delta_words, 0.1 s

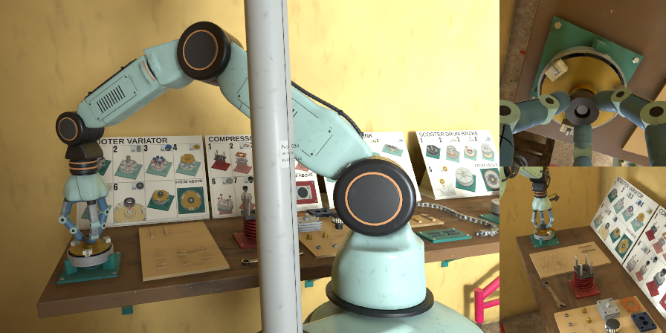R -372 325 781, 0 100 1, 99 0 15, 26, tips 0 -22 146, 18 10 146, -17 10 146. Base. Camera 411, 0 20 98, 100 -1 0

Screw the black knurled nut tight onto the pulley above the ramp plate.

R right 0 cw 8 open 2t500498500i502502500m498501500
